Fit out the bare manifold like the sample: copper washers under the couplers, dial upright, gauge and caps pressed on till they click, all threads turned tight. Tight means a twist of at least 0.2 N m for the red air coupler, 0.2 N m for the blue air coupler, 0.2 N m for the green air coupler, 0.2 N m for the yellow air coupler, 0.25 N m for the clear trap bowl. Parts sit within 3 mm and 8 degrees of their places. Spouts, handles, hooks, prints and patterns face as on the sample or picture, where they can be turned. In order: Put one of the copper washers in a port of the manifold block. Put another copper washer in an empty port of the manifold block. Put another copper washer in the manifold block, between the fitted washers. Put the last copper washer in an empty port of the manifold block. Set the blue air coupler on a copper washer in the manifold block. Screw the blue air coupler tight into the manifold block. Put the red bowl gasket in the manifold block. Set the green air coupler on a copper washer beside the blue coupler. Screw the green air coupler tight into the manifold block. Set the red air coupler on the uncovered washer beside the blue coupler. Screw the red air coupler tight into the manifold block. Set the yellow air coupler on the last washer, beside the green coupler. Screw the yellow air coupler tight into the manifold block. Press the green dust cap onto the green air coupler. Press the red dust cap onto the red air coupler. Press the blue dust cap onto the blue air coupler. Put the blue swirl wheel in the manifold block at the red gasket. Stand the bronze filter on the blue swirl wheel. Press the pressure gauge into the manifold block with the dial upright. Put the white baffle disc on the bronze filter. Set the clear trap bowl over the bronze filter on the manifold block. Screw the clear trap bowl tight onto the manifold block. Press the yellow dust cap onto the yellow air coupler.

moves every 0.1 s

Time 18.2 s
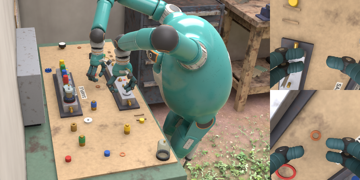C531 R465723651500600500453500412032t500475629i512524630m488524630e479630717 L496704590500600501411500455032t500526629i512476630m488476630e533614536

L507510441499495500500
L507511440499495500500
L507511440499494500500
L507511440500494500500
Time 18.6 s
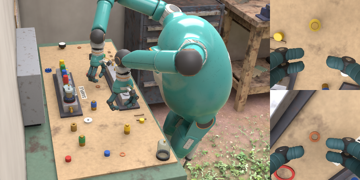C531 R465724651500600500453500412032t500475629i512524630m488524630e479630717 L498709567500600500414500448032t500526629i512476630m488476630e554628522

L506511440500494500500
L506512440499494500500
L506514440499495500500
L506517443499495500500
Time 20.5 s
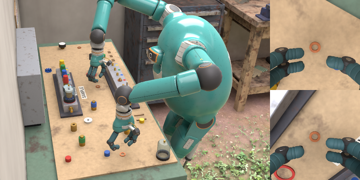C531 R465724651500600500453500412032t500475629i512524630m488524630e479630717 L501724524500600499422500437032t500526629i512476630m488476630e571638518

R500515500
R501520500
R501522499
R501519499
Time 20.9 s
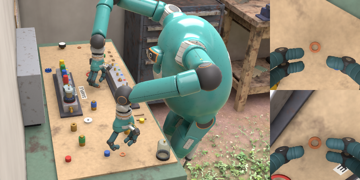C531 R465731651500600500453500412032t500475629i512524630m488524630e477635715 L501724524500600499422500437032t500526629i512476630m488476630e571638517

R500512500
R500506500
R500502500
hold
Rt500504500i500496500m500496500
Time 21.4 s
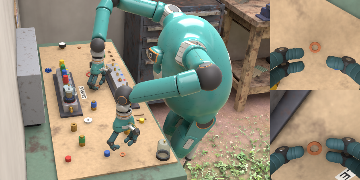C531 R465735651500600500453500412032t500475629i512524630m488524630e476637714 L501724524500600499422500437032t500526629i512476630m488476630e571638518

Rt500505500i500495500m500495500
hold
Rt500503500i500495500m500495500
Rt500502500i500495500m500495500
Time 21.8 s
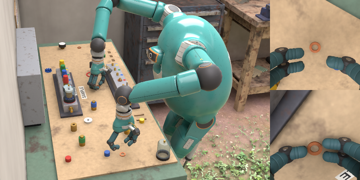C531 R465735651500600500453500412021t500480629i512518630m488518630e476637714 L501724524500600499422500437032t500526629i512476630m488476630e571638518

Rt500502500m500495500
Rt500503500i500495500m500495500
Rt500504500i500495500m500495500
Rt500504500m500495500
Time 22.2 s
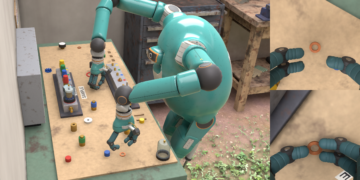C531 R465735651500600500453500412014t500482630i512514631m488513631e476637714 L501724524500600499422500437032t500526629i512476630m488476630e571638518

Rt500500499i500500499m500499500
Rt500502498i500499498m500498498
hold
Rt500503499i500497500m500497499
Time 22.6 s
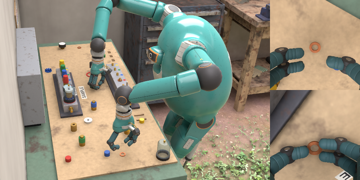C531 R465735651500600500453500412014t500482629i512514630m488513630e476637714 L501724524500600499422500437032t500526629i512476630m488476630e571638517

Ri500497500
hold
hold
R500497500
R500492500e502493500
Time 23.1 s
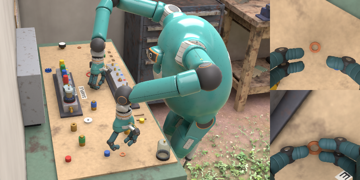C531 R465734651500600500453500412014t500482629i512513631m488513631e477637715 L501724524500600499422500437032t500526629i512476630m488476630e571638518

R501485501e504487502
R503480503500501501500
R508473510500511500500
R514467520500523500500
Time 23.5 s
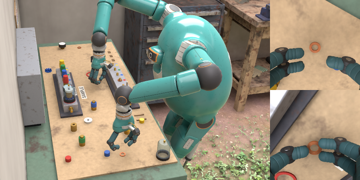C531 R467726653500600500447500415014t500482630i512513631m488513631e479630717 L501724524500600499422500437032t500526629i512476630m488476630e571638518

R522469530500531500500
R528476536500534500500e517471532
R530482538500535500500e519473532
R528488535500532499500e518479530
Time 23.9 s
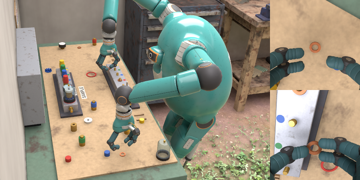C531 R479714667499600500414499450014t500482630i512513631m488513631e487617731 L501724524500600499422500437032t500526629i512476630m488476630e571638518

R521496527500523499500
R513503518500513500500 L499500500
R506504508
R501501502501501499500
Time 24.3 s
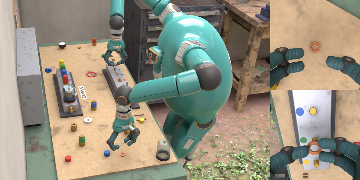C531 R486714675499600500404499471014t500482630i512513631m488513631e491614738 L501724524500600499422500437032t500526629i512476630m488476630e571639518

R500500500
hold
R500501500500500500500
R499506500
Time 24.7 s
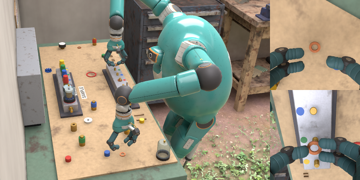C531 R485714675500600500404500471014t500482630i512513631m488513631e491614738 L501724524500600499422500437032t500526629i512476630m488476630e571638518

R498512500
R499512500
R499509500
R500507500
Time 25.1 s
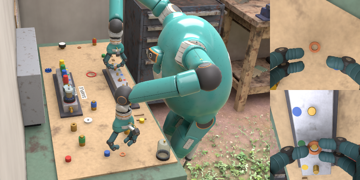C531 R485719675500600500404500471014t500482630i512513631m488513631e489617736 L501724524500600499422500437032t500526629i512476630m488476630e571639518

R500507500
R500507500
R500506500
R500504500
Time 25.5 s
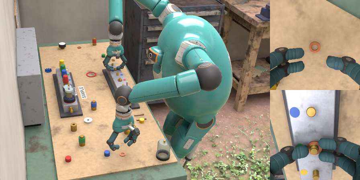C531 R485721675500600500404500471014t500482630i512513631m488513631e487618736 L501724524500600499422500437032t500526629i512476630m488476630e571639518

hold
hold
Rt500502500 L500507500
Rt500501500i500499500m500499500 L501514499
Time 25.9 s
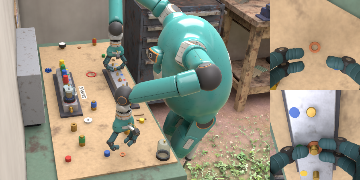C531 R485722675500600500404500471014t500482630i512513631m488513631e487619735 L501725524500600499422500437032t500526629i512476630m488476630e570638518

Rt500499500i500501500m500501500 L501519499
Rt500498500i500502500m500503500 L501520499
Rt500496500i500504500m500504500 L500517500
R500498500t500499500i500501500m500501500 L500511500t500495500i500504500m500504500
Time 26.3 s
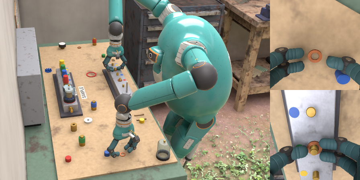C531 R485722675500600500404500471017t500480630i512515631m488515631e487619735 L501733523500600499422500437032t500526629i512476630m488476630e567638518

R499489501t500496500i500505500m500505500 L500506500t500494500i500505500m500505500
R496479505t500495500i500508500m500509500 Li500505500
R486475520e516490528 Lt500497500i500505500m500505500
R475478535e520497542 Li500505500m500505500
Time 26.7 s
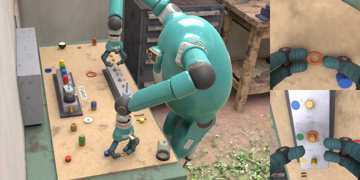C531 R482714679500600500404500471029t500476630i512522631m488522631e492616742 L501734523500600499422500437021t500520629i512481630m488481630e566638518

R468487544e520504546 Lt500498500i500505500
R465497548e518510542 Lt500497500i500505500m500505500
R463500549500500500500e517512536 Lt500497501i500504501
R464504549e514514530 Lt500501500i500505500m500499500
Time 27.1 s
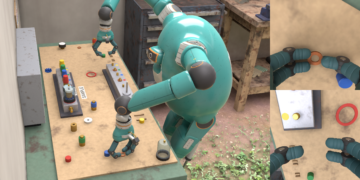C531 R469711700500600500404500471033t500474630i512524631m488524631e501620759 L501734523500600499422500437015t500518629i512486631m488486631e566638518

R463504549t500501500e512512523 Lt500500499i500501499m500501499
R464506548e509512518 Lt500498498i500501498
R464507548e507512515 Lt500498499i500499499
R463506549e504511511 Lt500497500i500501500m500502500
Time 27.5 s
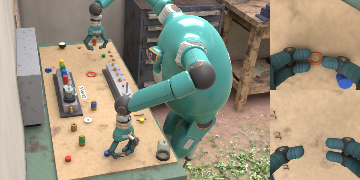C531 R454714722500600500404500471032t500475630i512524631m488524631e505625768 L501734523500600499422500437015t500518629i512487630m488486630e566638518

R464505549e501510507
R464505549e497510504 L500500500
R464507549e493512498 Lt500498499i500502499m500503499
R463507548
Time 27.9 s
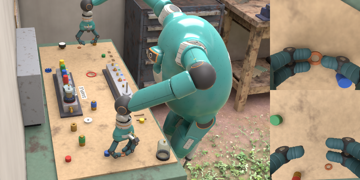C531 R439716745500600500404500472032t500475630i512524631m488524631e504630770 L501734523500600499422500437014t500518629i512486631m488486631e566638518

R464508547
R466510545
R475511534
R483511521500500501500
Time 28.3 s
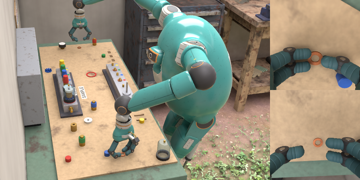C531 R427721764500600500404500471032t500475630i512524631m488524631e498638767 L501734523500600499422500437014t500518629i512486630m488486631e566638518

R491507510
R497502504
hold
hold
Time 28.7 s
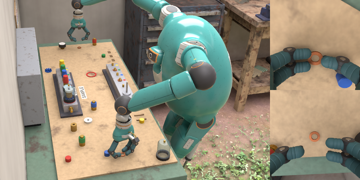C531 R424722767500600500404500471032t500475630i512524631m488524631e496641766 L501734523500600499422500437014t500518629i512486630m488486631e566638518

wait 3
L500501499
hold
hold
L501496500
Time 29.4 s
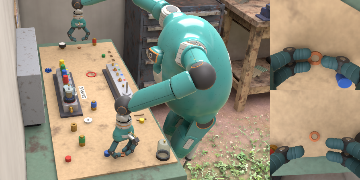C531 R424722767500600500404500471032t500475630i512524631m488524631e496641766 L502734523500600499422500437014t500518629i512486630m488486631e566638518

L501490500
L499481503
L498472510
L496466526500502500500
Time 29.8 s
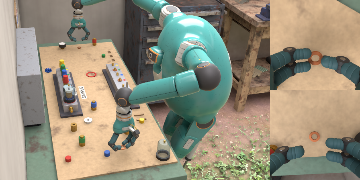C531 R424722767500600500404500471032t500475630i512524631m488524631e496641766 L501724526500600499422500437014t500518629i512487630m488486630e570638518

L494466541500504500500
L493471551500505500500
L492478557500505500500
L492484560501505500500
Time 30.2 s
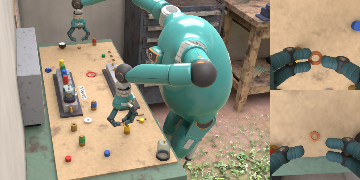C531 R425722767500600500404500471032t500475630i512524631m488524631e496641766 L499713549499600499418499443014t500518629i512487630m488486630e566636518

L492488562501505499500
L491489562500505499500
L491490561500505500500
L491490561501505500500
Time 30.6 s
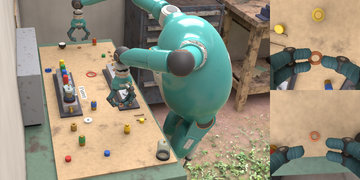C531 R424722767500600500404500471032t500475630i512524631m488524631e496641766 L497708577500600499414499450014t500518629i512487630m488486630e548629523

L491490562501505500500
L491490562501505500500
L491490560501505500500
L491490561501505500500e452482542
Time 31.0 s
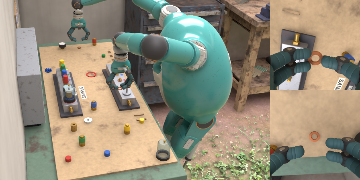C531 R424722767500600500404500471032t500475630i512524631m488524631e496641766 L494704604500600500410500456014t500518629i512487630m488486630e525622536

L491490561500505500500
L491490561500506500500
L491491562501506500500
L491492562501505500500e469492553
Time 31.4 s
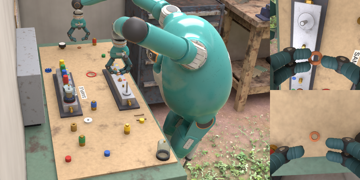C531 R424723767500600500404500471032t500475630i512524631m488524631e496641766 L491700631500600499407500464014t500518629i512487630m488486630e508617559

L491496562501505500500e473494557
L491503558501505500500
L492511552500504500500
L494520542500503501500
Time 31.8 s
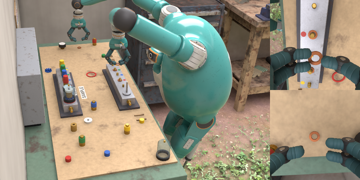C531 R424722767500600500404500471032t500475630i512524631m488524631e496641766 L489702656500600499405500470014t500518629i512487630m488487630e498617584

L496529531501502501500
L497531517
L498525507
L499514502
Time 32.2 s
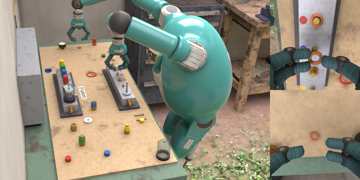C531 R424722767500600500404500471032t500475630i512524631m488524631e496641766 L488714662500600500404500471014t500518629i512487630m488487630e493624594

L500505500
hold
hold
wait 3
L500499500
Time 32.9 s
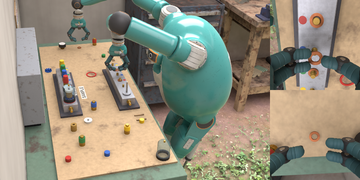C531 R424722767500600500404500471032t500475630i512524631m488524631e496641766 L488714662500600500404500471014t500518629i512487630m488487630e493624594

hold
hold
hold
L500506500
L501511501
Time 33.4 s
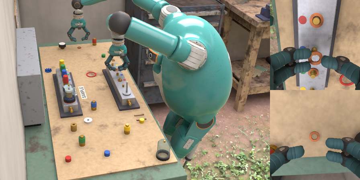C531 R424722767500600500404500471032t500475630i512524631m488524631e496641766 L488715662500600500404500471014t500518629i512487630m488487630e493625594

L501511501
L500509500
L500508499
L500507500
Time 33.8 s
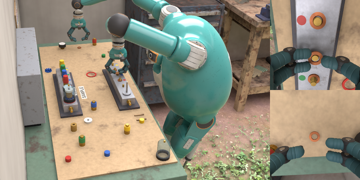C531 R424722767500600500404500471032t500475630i512524631m488524631e496641766 L489719663500600500404500471014t500518629i512487630m488487630e492627595

L500506500
L500506500
hold
hold
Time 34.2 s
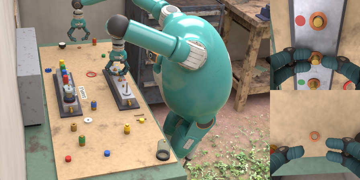C531 R424722767500600500404500471032t500475630i512524631m488524631e496641766 L489721663500600500404500471014t500518629i512487630m488487630e492628596

L500500500
hold
R500502500 Li500501500m500502499
R500508500 Lt500499500m500501500
R500515500 Lt500501500i500499500m500499500
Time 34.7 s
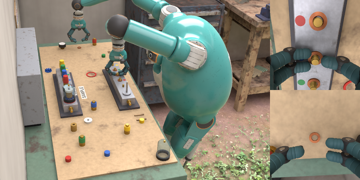C531 R425725767500600500404500471032t500475630i512524631m488524631e496641766 L489721663500600500404500471014t500518629i512487631m488486631e492628596

R500521500 Lt500503500i500498500m500498500
R500525500 Lt500504500i500496500m500496500
R500521500 Li500494500m500494500
R500513500t500504500i500495500m500495500 L500498500t500501500
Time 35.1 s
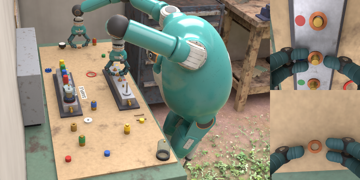C531 R425734767500600500404500471031t500475630i512524631m488524631e494646765 L489721663500600500404500471022t500521629i512482631m488482631e492628596

R500506500t500505500m500494500 L499489498t500509501i500489500m500489500
Ri500494500 L498479493t500514504i500482506m500482506
Rt500503500i500495500m500494500 L493472478t500517511i500480515m500480515
Rt500502500i500495500m500495500 L487470462t500524514i500477514m500477514
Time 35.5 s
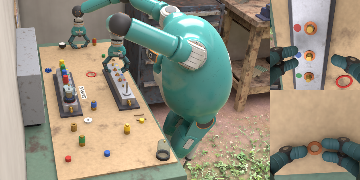C531 R425735767500600500404499471020t500480630i512517631m488517631e494647765 L486712656499600500404500471058t500537637i512462641m488462641e494624590

Rt500502500i500495500m500495500 L484472451t500519511m500485508
Rt500503500i500495500m500495500 L483476448i500488503m500489503e520489453
Rt500504500i500495500m500495500 L482478446i500494501m500494501
Rt500499500i500500499m500497500 L482479446t500502500
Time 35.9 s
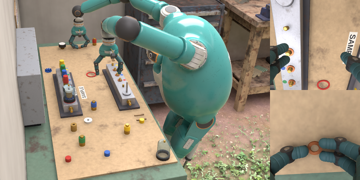C531 R425735767500600500404500471015t500482630i512514632m488514632e494647765 L477701634499600501404500471088t500553646i512448647m488448647e501619569

Rt500501498i500498498m500498498 L482482445
Rt500502498i500497498 L481483445
Rt500504499m500497498 L482484447
L483487450
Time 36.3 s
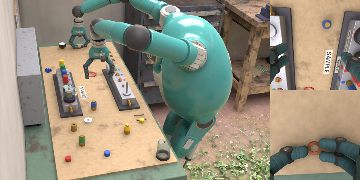C531 R425735767500600500404500471015t500481629i512514631m488513631e494647765 L468694610500600501404500471089t500554646i512448647m488448647e510621551

L487494461
Rt500503499 L491500473
L495501486e503499498
L498501496
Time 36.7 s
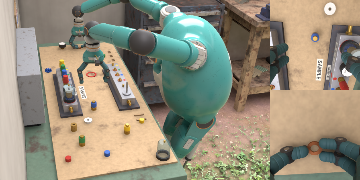C531 R425735767500600500404500471015t500482630i512514631m488514631e494647765 L465694600500600500404500471089t500554646i512448647m488448647e515622546

hold
hold
hold
hold
R500496500
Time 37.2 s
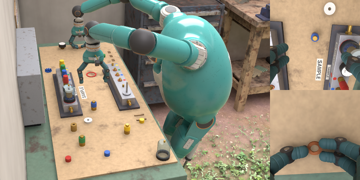C531 R425735767500600500404500471015t500482630i512514631m488514631e494647765 L465694600500600500404499471089t500554646i512448647m488448647e515622546

R501491499
R505487493
R511485485
R522485473e514477509
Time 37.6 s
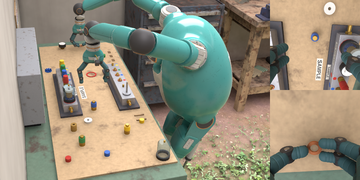C531 R428729762499600500404500471015t500481630i512514631m488513631e497643767 L465694600499600500404499471089t500554646i512448647m488448647e515622546

R531485462e516474509 L500500500
R536486456
R536486454
R538489454
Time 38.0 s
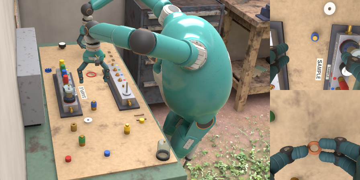C531 R442723742499600500404499471015t500481630i512514631m488513631e504633771 L465693600500600500404499471089t500554646i512448647m488448647e515622546

R537489454e506486501
R537489453e502486496
R537490454e499487493
R538490454
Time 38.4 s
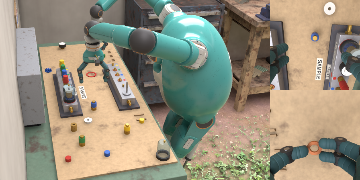C531 R458718721499600500404499471015t500481630i512514631m488513631e506627770 L465693600499600500404499471089t500554646i512448647m488448647e515621546

R537490454
R537491455
R536491455e489486477 Le500499500
R534493458
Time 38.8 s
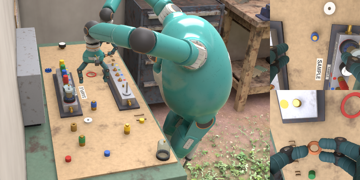C531 R473714701500600500404500471015t500481630i512514631m488513631e502622762 L465694600500600500404500471089t500554646i512448647m488448647e515621546

R531495462
R523498470
R517505479
R508504489
